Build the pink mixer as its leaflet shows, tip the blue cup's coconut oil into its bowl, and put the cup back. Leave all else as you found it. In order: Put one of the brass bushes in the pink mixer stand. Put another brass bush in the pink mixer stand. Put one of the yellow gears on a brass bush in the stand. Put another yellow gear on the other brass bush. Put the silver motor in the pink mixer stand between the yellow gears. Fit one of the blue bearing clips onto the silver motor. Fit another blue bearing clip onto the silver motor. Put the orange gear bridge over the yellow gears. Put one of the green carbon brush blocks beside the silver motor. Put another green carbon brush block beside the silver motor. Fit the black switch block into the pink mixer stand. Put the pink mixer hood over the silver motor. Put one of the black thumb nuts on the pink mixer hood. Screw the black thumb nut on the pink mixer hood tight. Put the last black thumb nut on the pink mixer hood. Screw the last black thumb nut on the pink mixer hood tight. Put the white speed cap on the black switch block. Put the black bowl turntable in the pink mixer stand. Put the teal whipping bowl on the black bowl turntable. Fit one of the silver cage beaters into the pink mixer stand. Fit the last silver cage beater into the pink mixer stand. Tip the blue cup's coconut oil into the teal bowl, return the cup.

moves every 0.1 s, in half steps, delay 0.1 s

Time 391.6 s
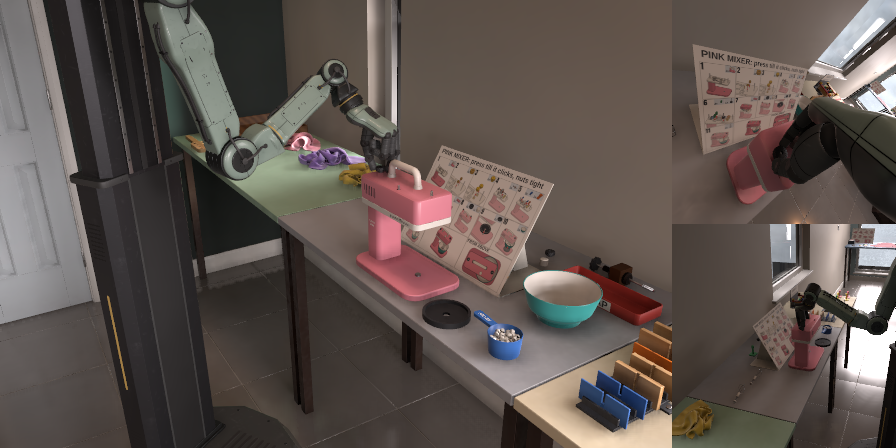C523 R525619636501600500590500456010t519536648i521576649m508553580r487551571e436598595

R502500501499494502500t502507498i500495499
R502500501499466502500t500502499i500499499m500501500r500500501
R502500501502436501500t500499500i500501500m500500501
R500500500503426500500
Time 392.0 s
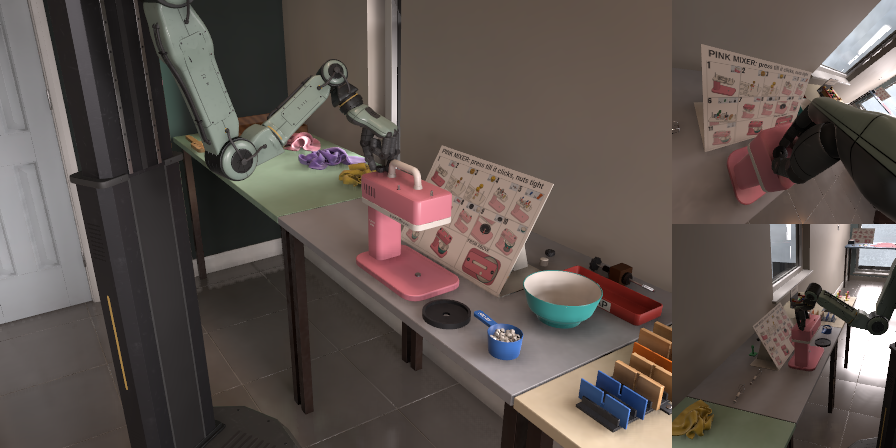C523 R525619636499600500598501481011t519535648i521577649m509553579r487551571e433599591

R500500497501428498500t500499500i500501500
R500500497500430500500t499499500i500501500
R500500500500430500500t499498500i500502500
R500502500503430500500
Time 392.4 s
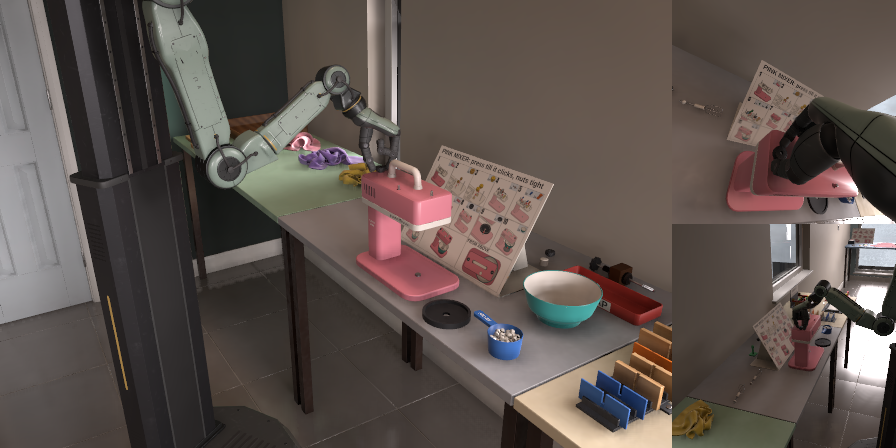C523 R525619636500600499596500529013t519534649i521578650m509553579r487551571e431600586

R500502500503430500500i500501500m500500501
R501500498500430500500t500498500m500500502r500498504
R501500498502428501500i499501500m500500502r500498506
R500500500500424503500m500500503r500499506
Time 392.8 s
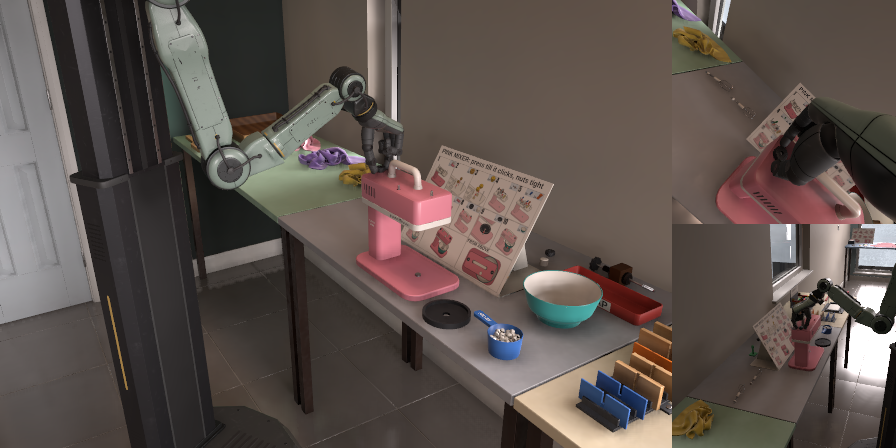C523 R525619636501600499567500574016t519532649i521580650m509553581r487550573e437599585

R500500500499420502500t501503500i500499500m499500509r500499505
R500500500500416503500t501502500i500501500
R501500498500430503500t501512498i501490498m500500504r500499500
R501500498500496503500t500501500i500499500m500500501r500500501
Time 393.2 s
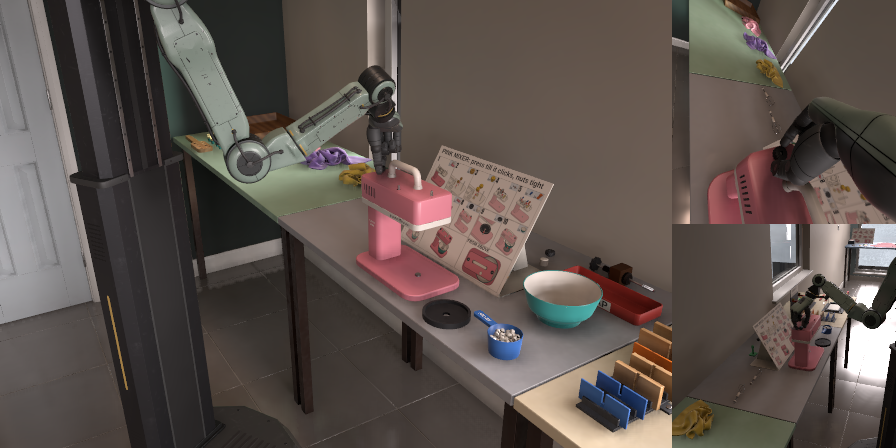C523 R526619636501600500512500599014t519533649i520580650m508553589r487548579e451595587

R498500499500558503500t500501500
R494500501500580500500t501513496i502490497m500500498r500501498
R494500501500582500500t503524492i504478493m500500496r500500496
R499500502500578500500t503525491i503477492
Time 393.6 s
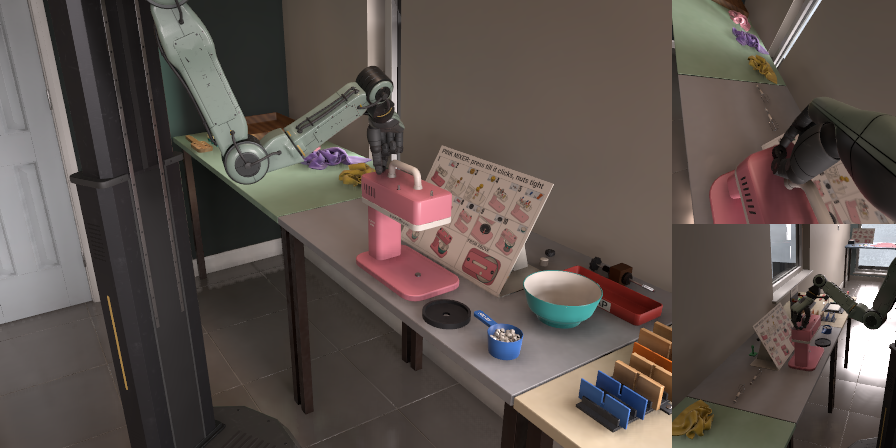C523 R525619636500600500549500587008t518537648i521577649m508553588r487549578e439599585

R500500503500574500500t504523493m500500496r500500497
R499498502498572499500t505521493i503480493m500500496r500500497
R500498500500572497500t505520494i503483495m500500496r500500497
R500500500500572497500t504516495i502487496m500500496r500501497
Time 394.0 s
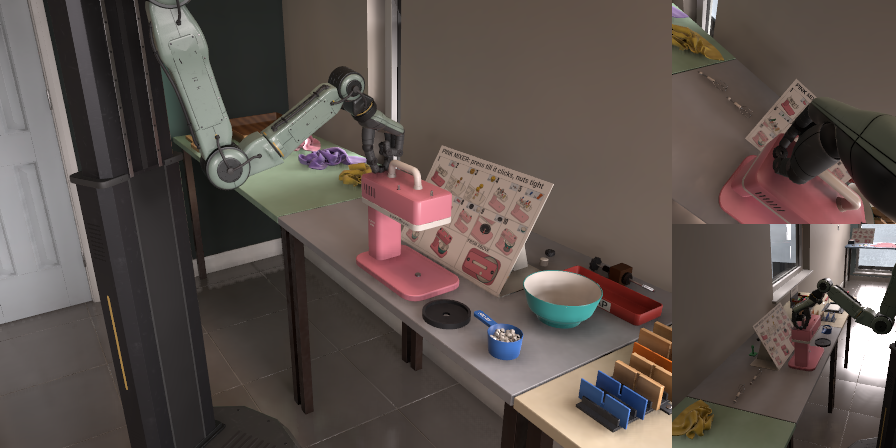C523 R525619636499600500588501548008t518538648i521576649m508553582r487548574e431600585

R500498503498572499500t503514496i501489497m500500496r500501497
R500500503500572500500t503511497i501491497r500501497
R502500501500572500500t503510498i501492498m500501497r500501497
R502498501497576500500t503509498i501493498r500501497
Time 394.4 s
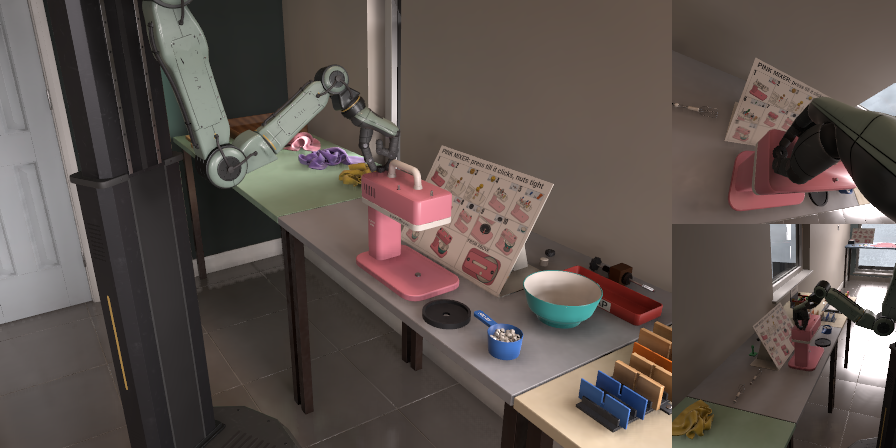C523 R525619636500600501600500495008t519537648i521576649m508553578r487550570e432600590

R502498501497560500500t502506499i501495499r500500499
R503500502498500499500t500502500i500499500m500499501r500499501
R502500501500446500500t500500499i500501500r500499502
R500498497500428500500t501500499
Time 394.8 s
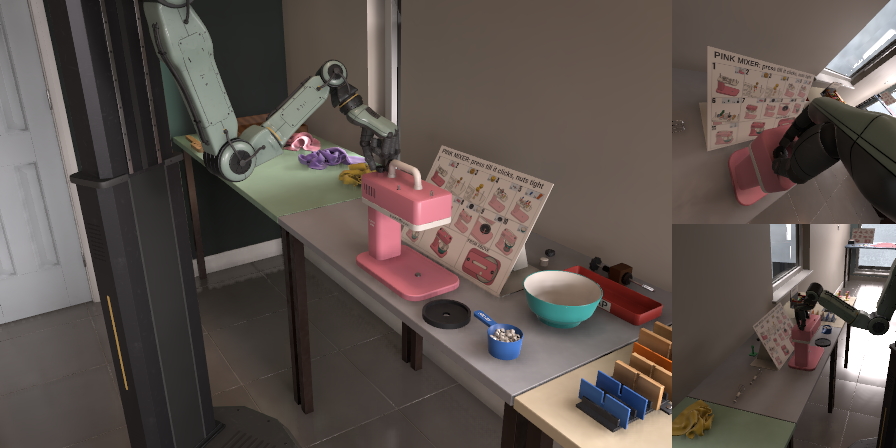C523 R525619636500600500597500476010t518535649i521577649m508553577r487550569e433599591

R500500497500428500500i500501500m500500501
R502500501500428500500t499500500i500501500
R502500501500428500500t499499500
R500500500500430500500
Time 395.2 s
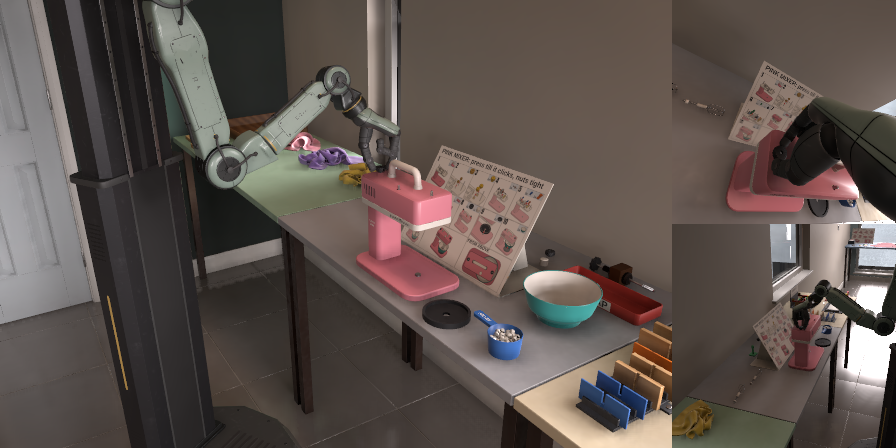C523 R525619636500600499595500532012t519535648i521579649m508553578r487549570e431600586

R501500498503430500500i500499500
R501500498502430501500
R501500498502428501500
R500502500502424501500t501498500i500501500m500500502r500500504
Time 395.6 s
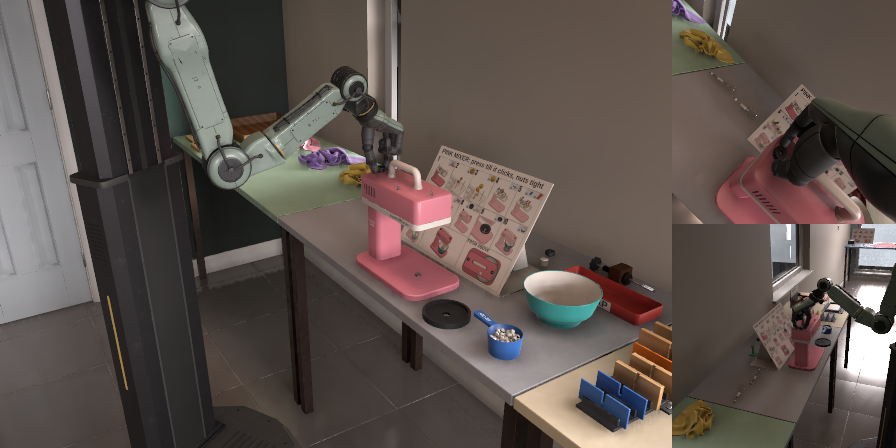C523 R525619636500600499565500576013t518534648i521578649m508553578r487549570e438599585

R500502500500420500500t501501501i500500501m500500511r500499510
R500500500499414502500t502509498i501492498m500500510r500499508
R501498498500426503500t503524493i504477492m500500504r500500501
R501498498500460503500t504534487i506467486m500500496r500500496
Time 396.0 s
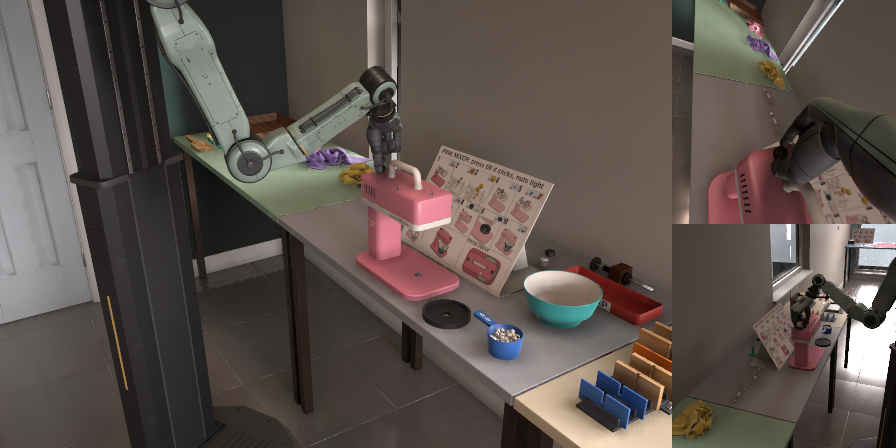C523 R525619636501600500508500600010t520536648i521577649m508552588r487548579e452594587

Rt502529489i504472489m500500496
Rt502526491i505475491m500500496r500500497
Rt501523492i504478492m500500496r500500497
Rt501520494i503480494r500501497
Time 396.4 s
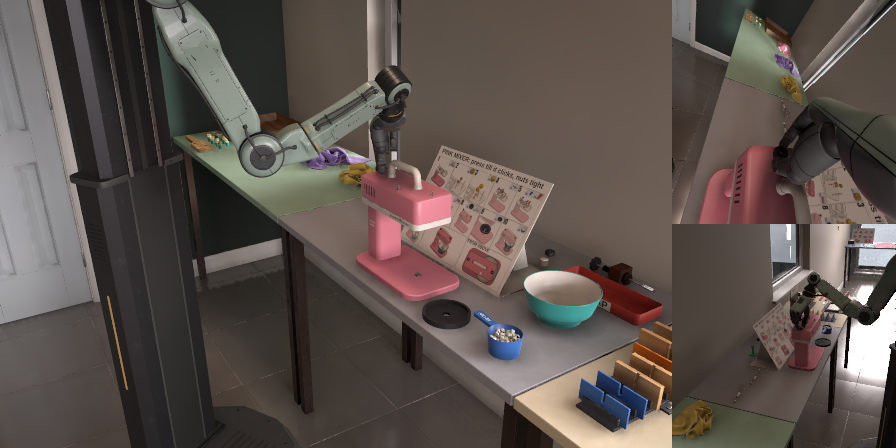C523 R525619636500600500498500600008t519538648i522575649m508553583r487548574e454594587

Rt502515496i501485496m500500496r500501497
Ri502485495m500500496r500501497
R500498500500502500500t503516495r500501497
R501498498500512500500i502484495m500501498
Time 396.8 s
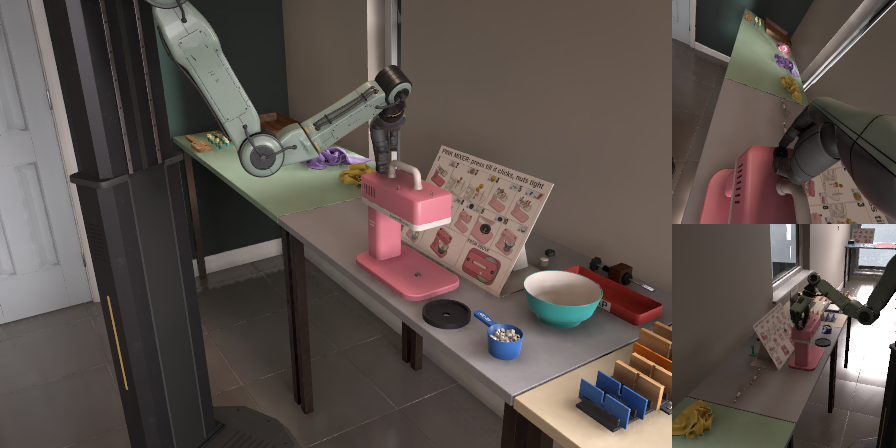C523 R525619636500600500498500600008t519537648i521575649m509553577r487550570e454594587

R501498498500526500500
R500498500500534500500r500502499
R500498500500536500500
R500498500500536500500
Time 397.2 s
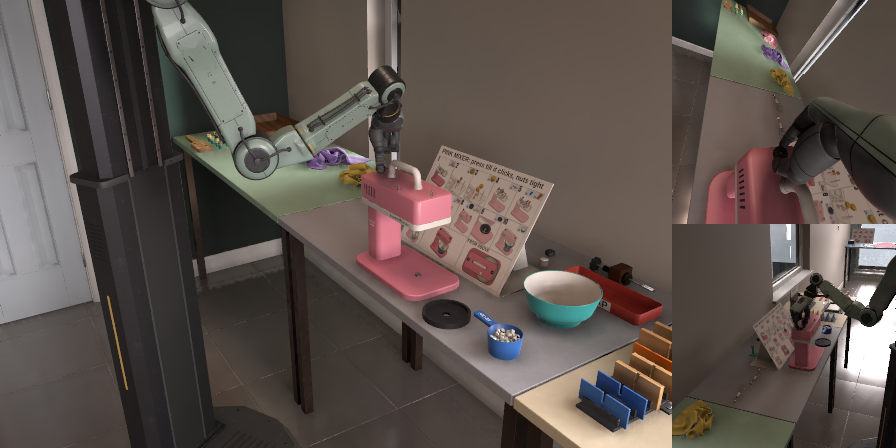C523 R525619636499600500518500598009t519537648i521576649m509554576r487551568e448596586

R500500500501534498500
R500498500500534497500
R500498500498534499500
R501498498500534500500
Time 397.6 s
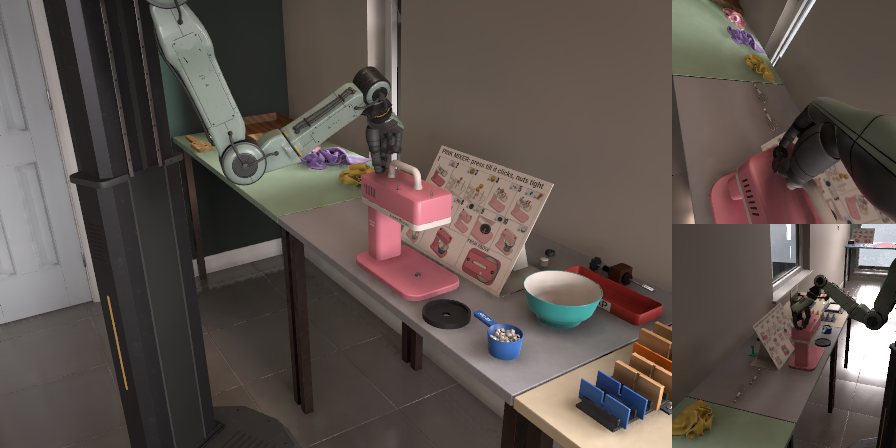C523 R525619636500600500544500590009t519537648i521575649m509554576r487552567e441598585

R501498498500534500500
R500498500500536500500
R500498500500536500500
R500498500498534499500
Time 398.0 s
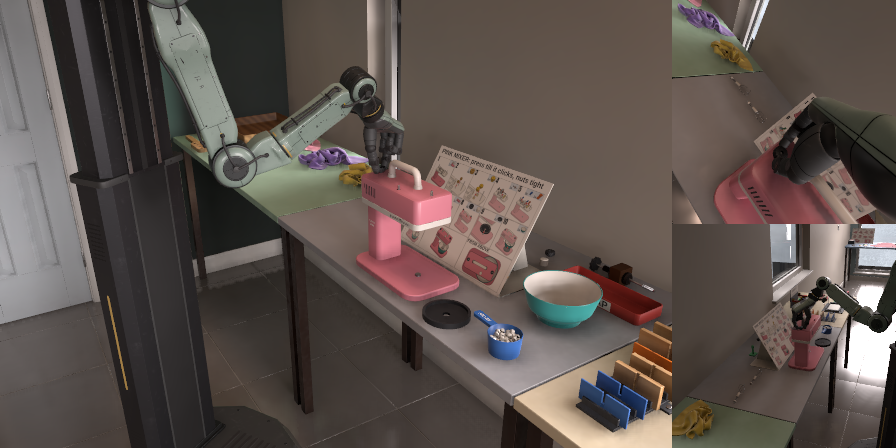C523 R525619636499600500567500574009t519537648i521575649m509554576r487552567e436599585

R500498500498534499500
R501498498501534498500
R501498498501534498500
R501498498498536499500
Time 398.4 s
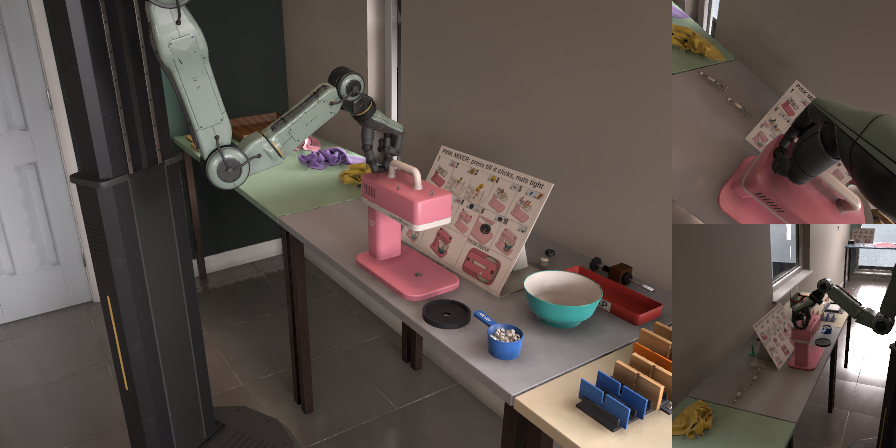C523 R525619636500600501586500551009t519537648i521575649m509554576r487552567e432600585

R500498500498536499500
R500498500500534500500
R501498498500534500500
R501498498500534500500
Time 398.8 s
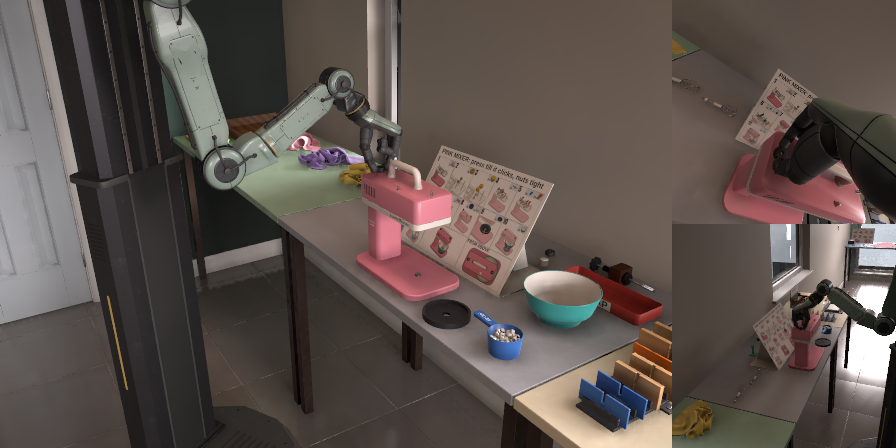C523 R525619636500600501595500530009t518537648i521575649m509554576r487552567e430600586

R501498498500534500500
R501498498499536502500t505517495i502486495
R501498498497536500500
R500498497498526499500
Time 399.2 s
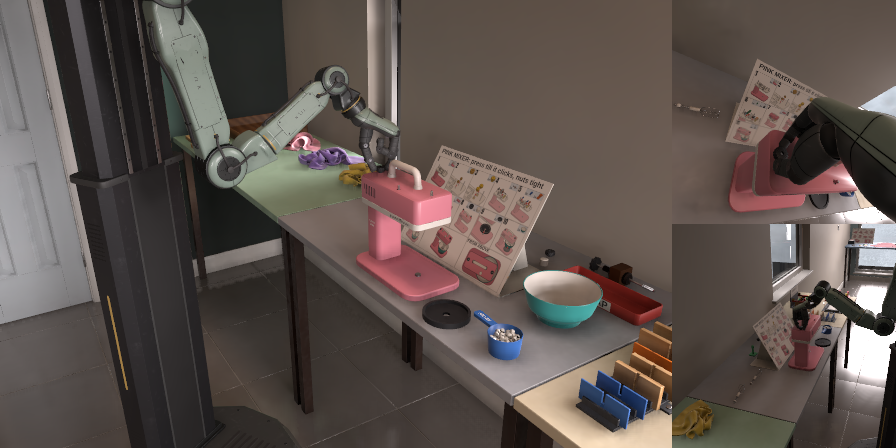C523 R526619636500600500600500503009t517536648i521574649m509554576r487552567e431600589

R500500500500490500500t507518495i502487496
hold
R500498497502494501500
hold
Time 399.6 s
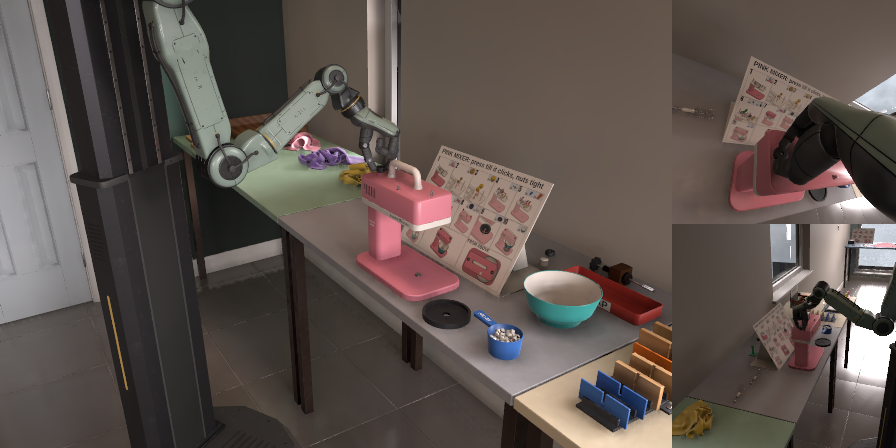C523 R526619636500600500600500504009t518536648i521575649m509554576r487552567e431600588

hold
R500500500500516500500
R500500500500532500500
R500498500500536500500
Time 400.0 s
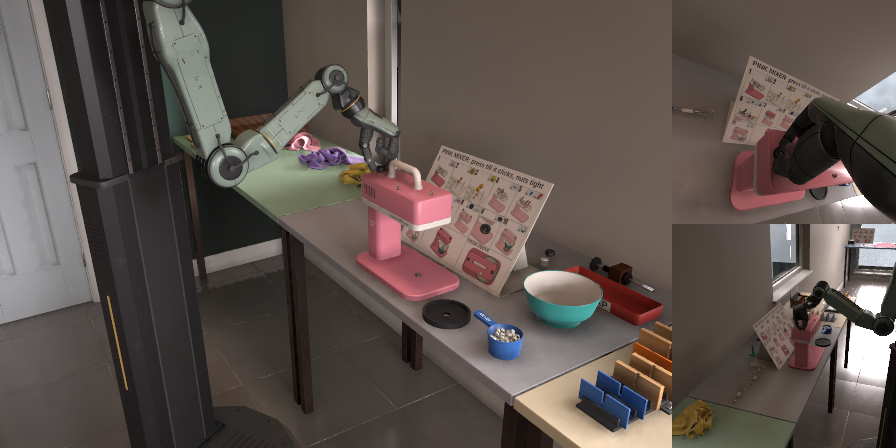C523 R525619636500600501600500496009t517536648i521575649m509554576r487552567e432600589

R500498500500534500500
R500498500499522502500t509518495
hold
hold
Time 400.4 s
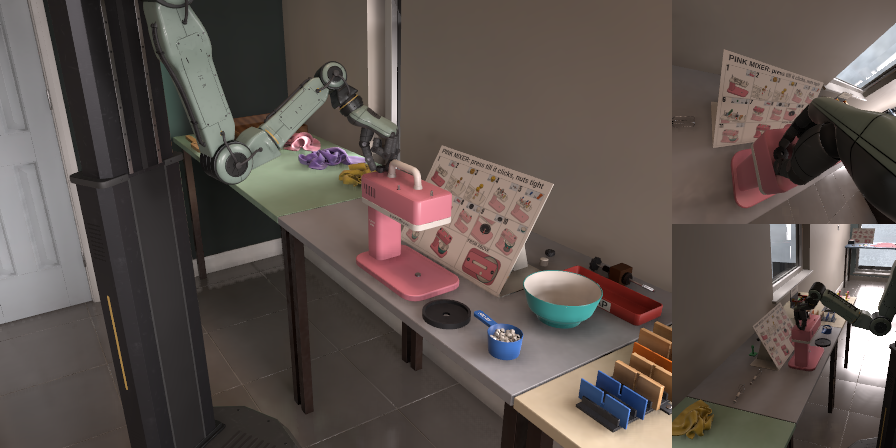C523 R526619636500600501597501476009t516537648i522575649m509554576r487552567e433599592

Rt508513497i501490497
Rt502505499i500497499
Rt499500500i500501500
Rt500499500
Ri500501500
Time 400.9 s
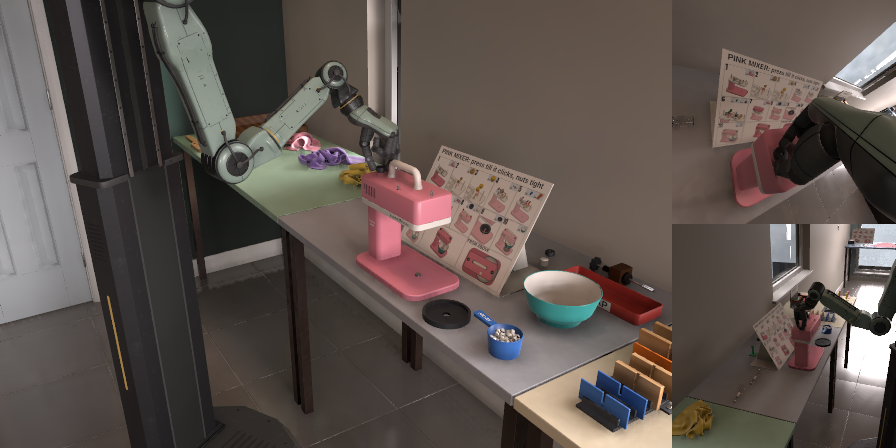C523 R526619636499600501597501476011t515535648i522576649m509554576r487552567e434599592

Rt501499500
Rt501497500i500503500
Rt501496500
Rt500498500i499503500
Rt502498500m500499506r500498505
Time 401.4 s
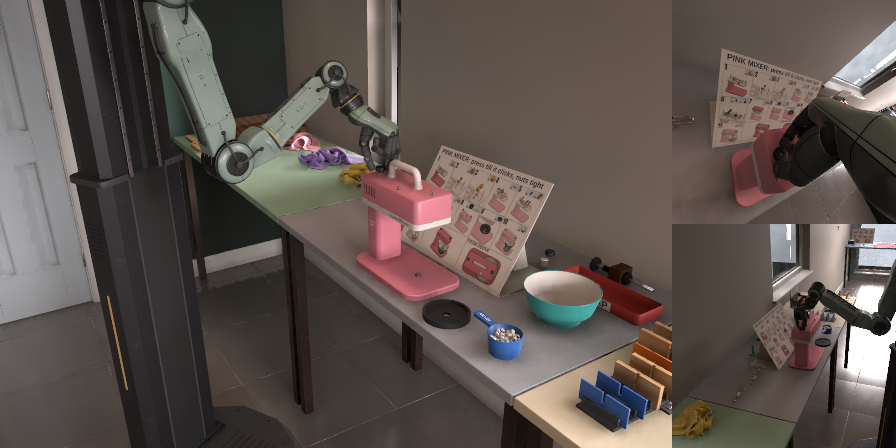C523 R526619636499600501597501476016t516531648i522579649m509554576r487552567e434599592

Ri499502500m500498509r500497508
Rt503499500m500498509r500497508
Rt502499501m499500507r500499506
Ri499501501m499501504r500500504
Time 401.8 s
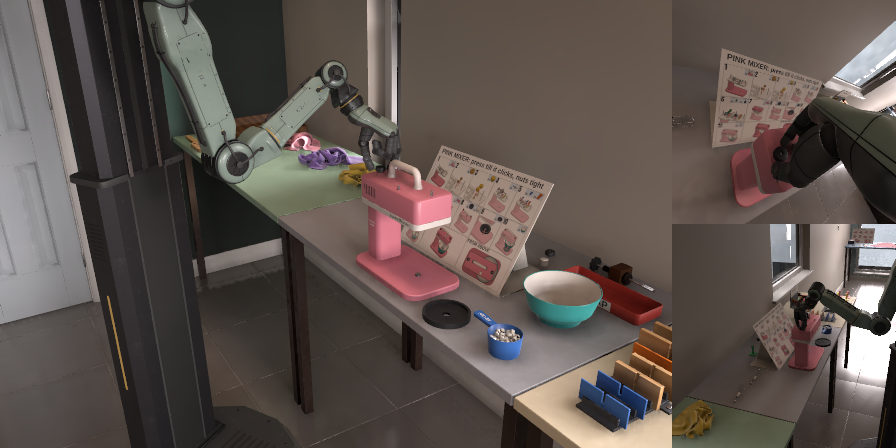C523 R525619636499600501597501476017t518530648i520582650m509551585r487549576e434599592

Rr500500503
R500498500m500501502
R500480500
R503462500
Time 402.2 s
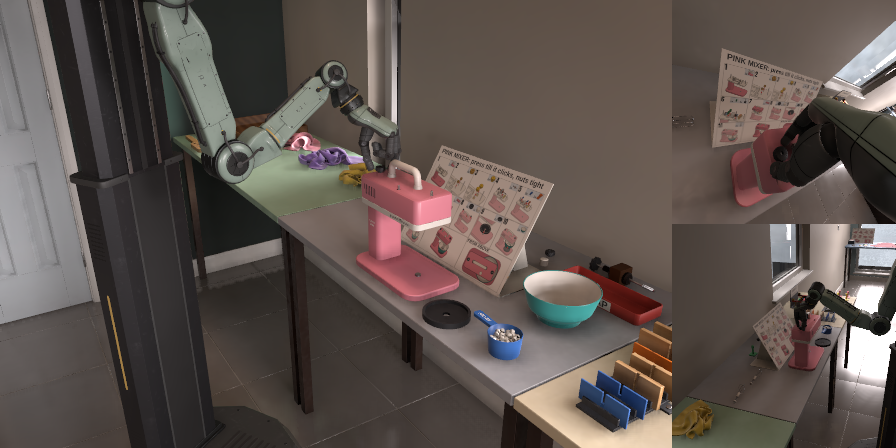C523 R525618636499600501597501476019t519530649i520583651m508552589r487549579e434599593

R514458498502498504500t501498500i500502500
R528466494504494511500
R550474486508490519500t500498500
R564480474511484524500
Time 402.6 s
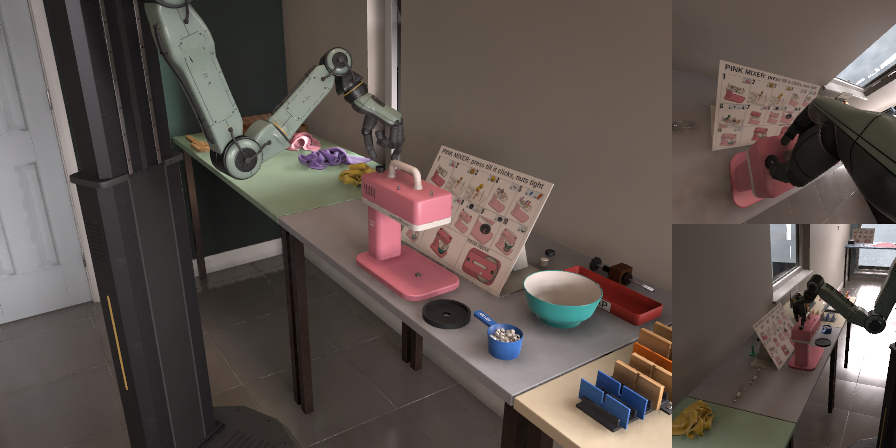C523 R530610636494600503598507479022t520528649i520585651m508553589r487549579e444596596

R564482459518478525500
R554482446527476521500
R535482436533474516500
R521482432537472511500
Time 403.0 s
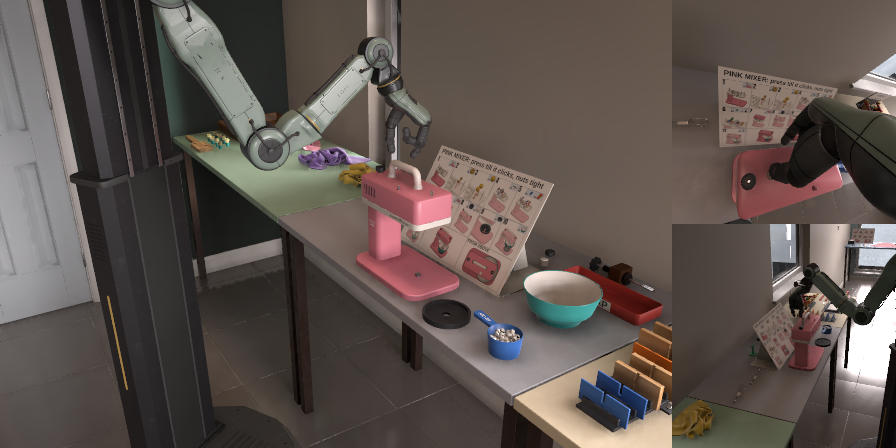C523 R542606626474595516597526499023t519527649i520585651m508553590r487549579e459591590

R505482430539472506500
R490482428541476500500
R470482428541482494500
R450482427537486489500
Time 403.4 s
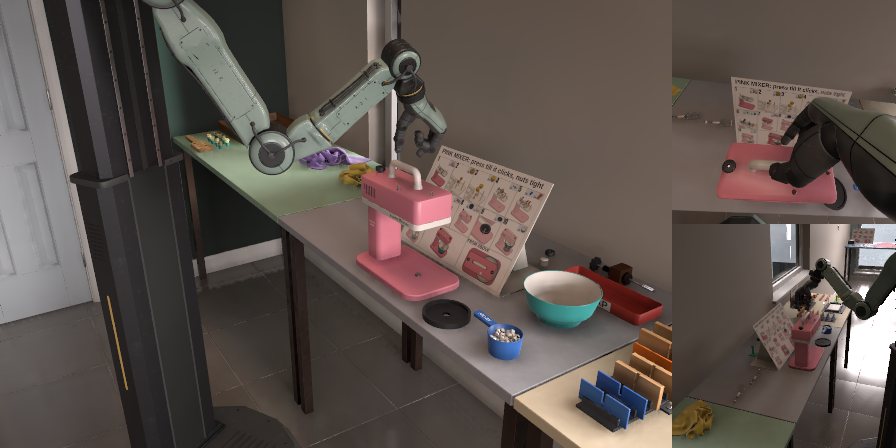C523 R542602612467587537593525526023t519527649i520585651m508553590r487549579e459592576

R440476431534488486500
R442470438530490485500
R457470451523492487500
R476476463516492490500
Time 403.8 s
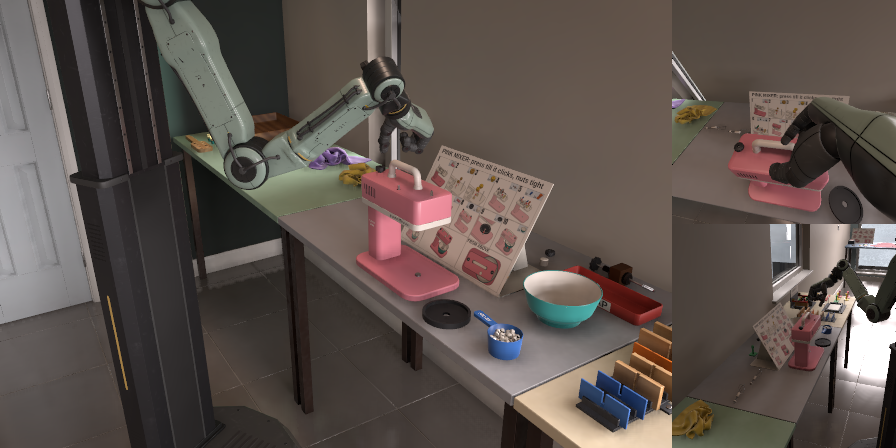C523 R530595598472579555592506538023t519527649i520585651m508553590r487549579e448596569

R489486478509494495500
R496494492
hold
R499500502500500500500
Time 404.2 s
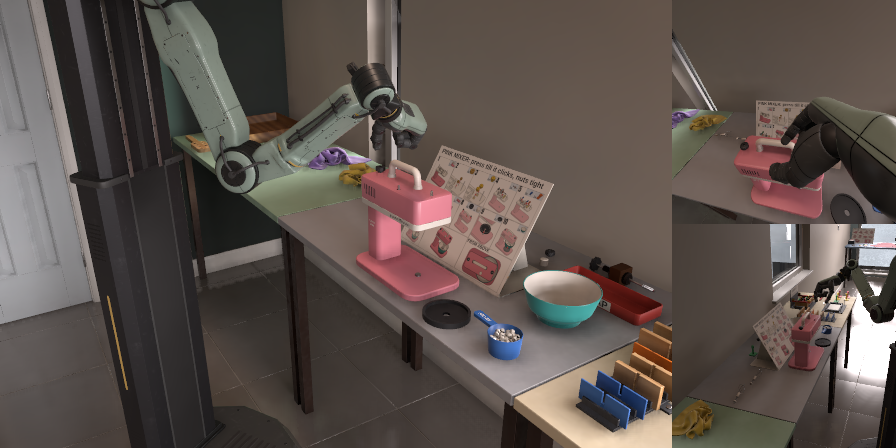C523 R528592594474577558591500541023t519527649i520585651m508553590r487549579e447596567

hold
hold
B500500495
B500500482
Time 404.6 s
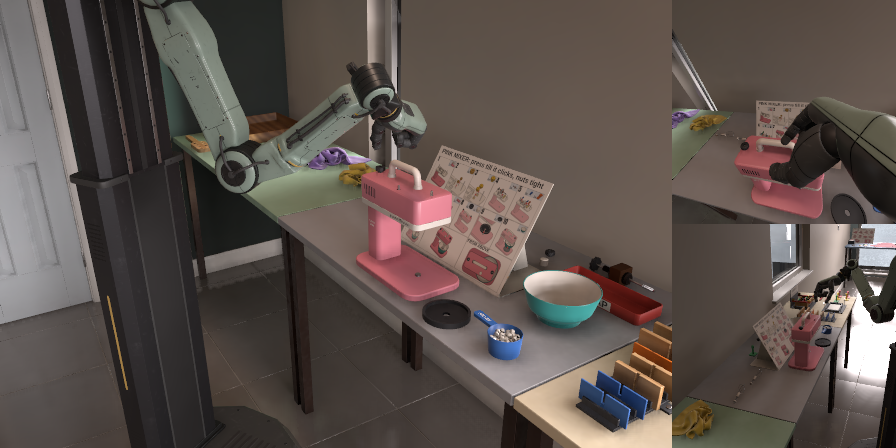C523 R528592594474577558591500541023t519527649i520585651m508553590r487549579e447596567

B500500468
R500500497 B500500462
B500500465
B500500476
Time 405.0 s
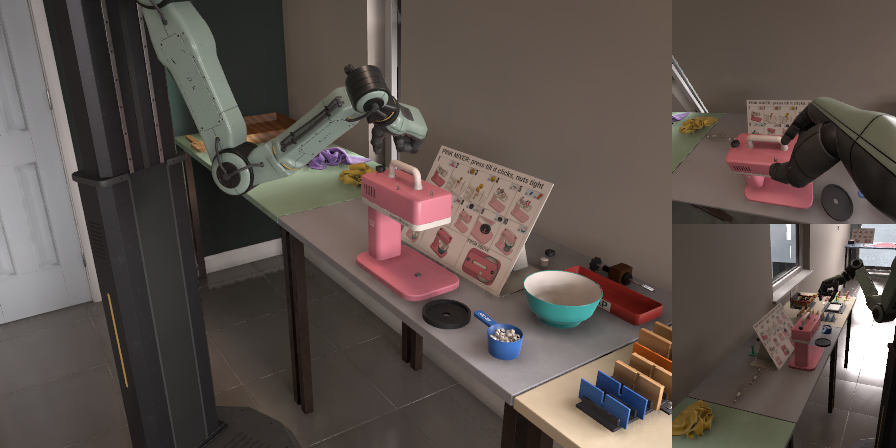C523 R528592581480577561595500532023t519527649i520585651m508553590r487549579e444596562

B501500491
B506500500
B514500502
B522500501
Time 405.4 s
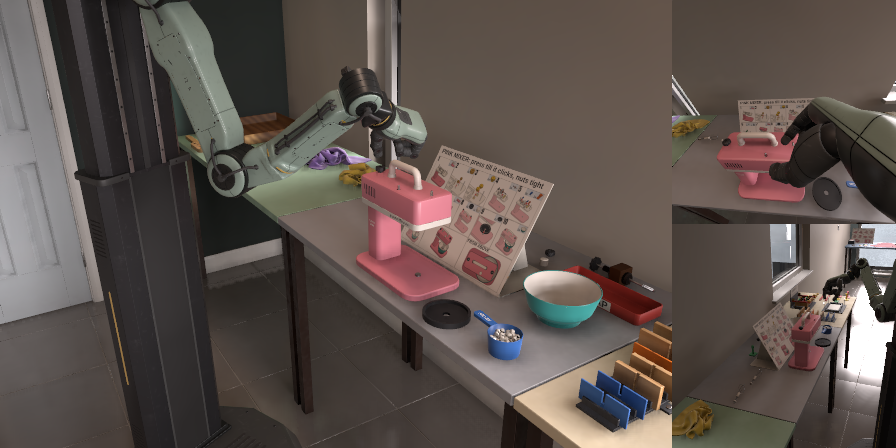C523 R528592577482577561596499529023t519527649i520585651m508553590r487549579e446596559

B529500501
B536500500
B543500500
B549500500
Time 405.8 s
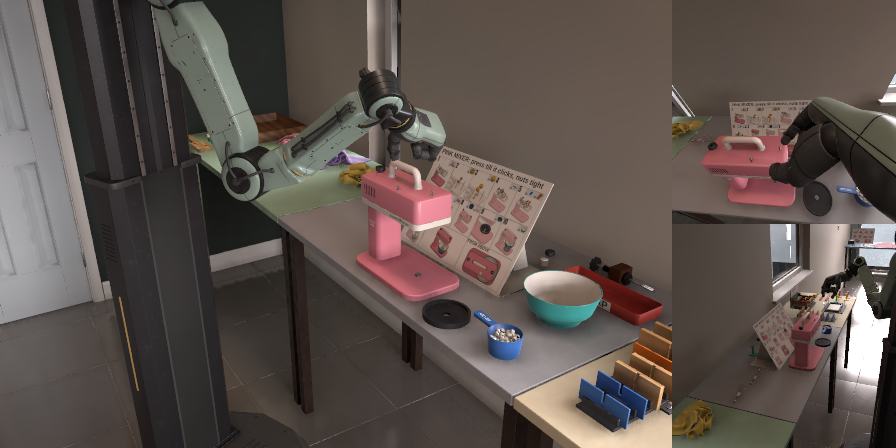C523 R540592568482577561596499529023t519527649i520585651m508553590r487549579e459596550

B553500500
B556500500
R501500498 B559500500
B561500500
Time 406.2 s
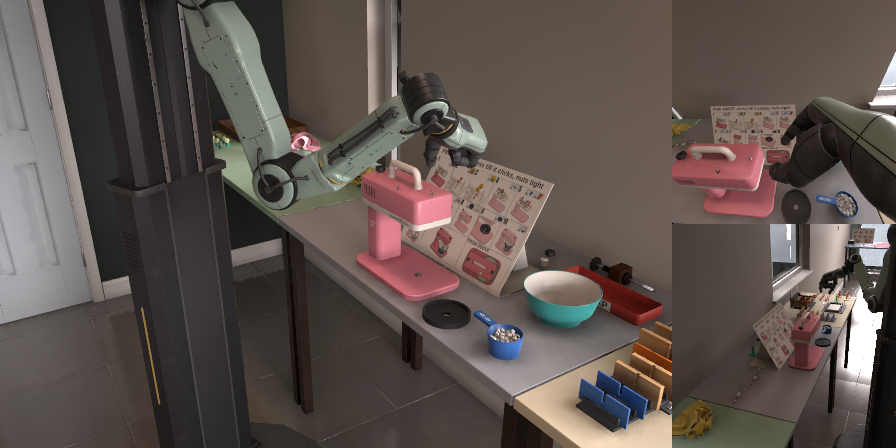C523 R559592553481577561596500529023t519527649i520585651m508553590r487549579e478596534

B560500500
B560500500
B559500500
B556500500
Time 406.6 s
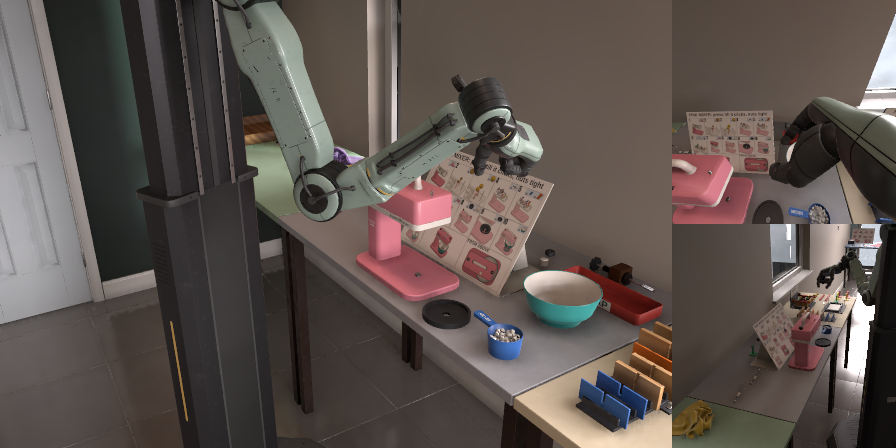C523 R581592536481577561596500530023t519527649i520585651m508553590r487549579e500596518

B552500500
B547500500
B541500500
B534500500
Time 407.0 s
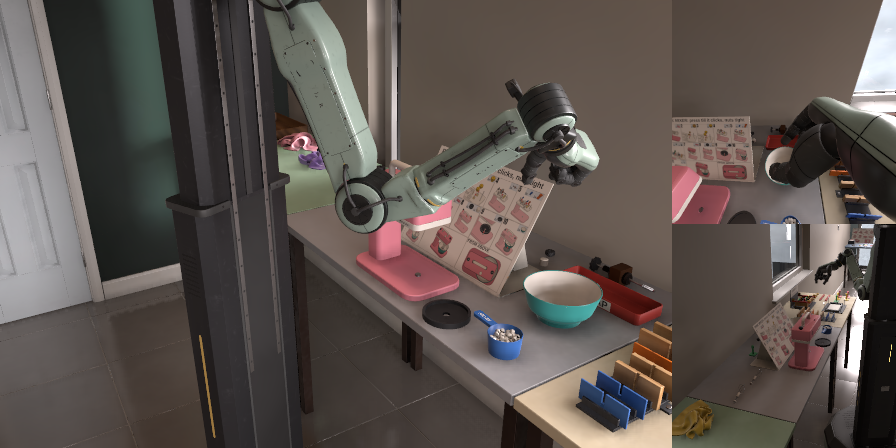C523 R599592522481577561596500530023t519527649i520585651m508553590r487549579e516596505

B528500500
B520500500
B512500500
B504500501
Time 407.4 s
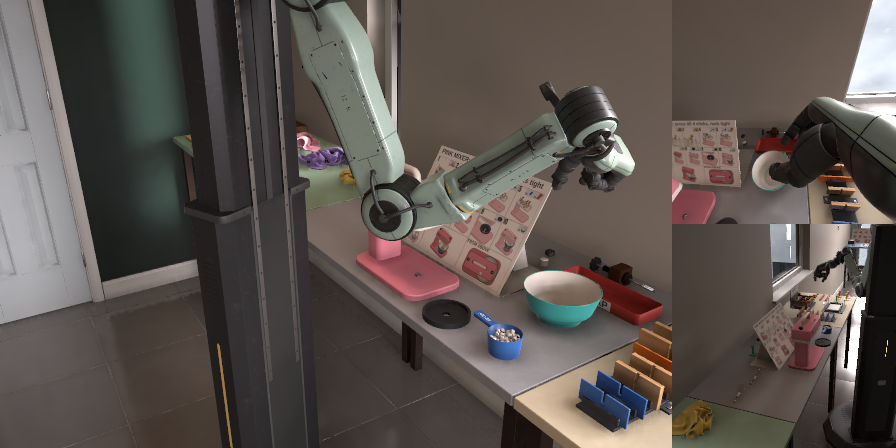C523 R607592516481577561596500530023t519527649i520585651m508553590r487549579e524596499

B500500507
B500500519
B500500532
R504502501 B500500543
